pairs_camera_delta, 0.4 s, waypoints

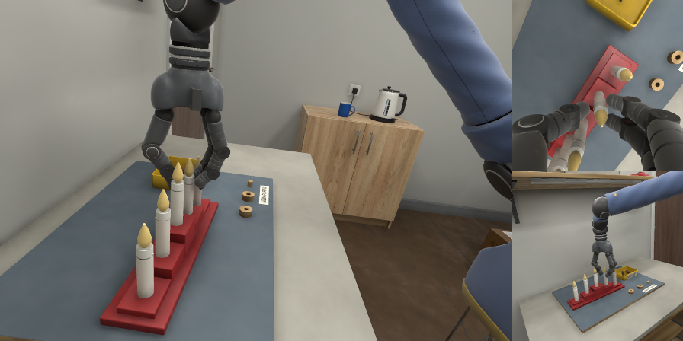R -120 7 523, -12 92 38, 90 -6 43, 21, tips 0 -22 177, 15 21 179, -15 21 178. Camera 1198, 12 -92 -38

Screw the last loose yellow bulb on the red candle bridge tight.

position x=+2 y=+0 z=-1 rotation rx=+4.6 ry=-35.1 rz=-14.3 grip=-6 thumb thumb_x=+0 thumb_y=+4 thumb_z=-2 index index_x=+0 index_y=-4 index_z=-2 middle middle_x=+0 middle_y=-1 middle_z=+0
